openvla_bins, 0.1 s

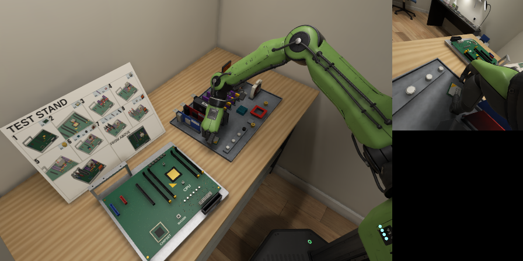R 69 32 893, 3 66 75, -42 69 -59, 23, tips 17 21 106, 17 73 108, 6 44 74, -10 40 66. Base. Camera 730, 0 -63 -78

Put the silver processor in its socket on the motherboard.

128 129 131 130 125 130 60 128 128 128 128 128 128 128 128 128 128 128 128 128 128 128
